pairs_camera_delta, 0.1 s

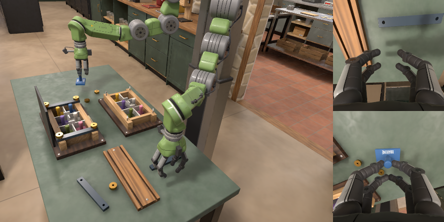R -462 -213 1305, -9 83 55, -20 -56 81, 13, tips 19 -15 146, 18 13 146, -18 6 144, -18 -6 144. L 8 204 832, -9 83 55, 87 -20 45, 37, tips 19 27 147, 18 -26 146, -18 -26 147, -18 26 146. Base. Camera 697, 9 -83 -55

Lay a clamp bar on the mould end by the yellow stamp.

R: position x=+57 y=-3 z=-29 rotation rx=+0.3 ry=-3.3 rz=-3.1 grip=-13 thumb thumb_x=+0 thumb_y=+9 thumb_z=-4 index index_x=+0 index_y=-13 index_z=-5 middle middle_x=+0 middle_y=-8 middle_z=-4 ring ring_x=+0 ring_y=+8 ring_z=-4 | L: position x=+0 y=-10 z=+30 rotation rx=-2.2 ry=+21.6 rz=+14.3 grip=+5 thumb thumb_x=+0 thumb_y=+2 thumb_z=+0 index index_x=+0 index_y=-3 index_z=+0 middle middle_x=+0 middle_y=-3 middle_z=+0 ring ring_x=+0 ring_y=+3 ring_z=+0 | base forward=+0 left=+0 turn_left=+0.0
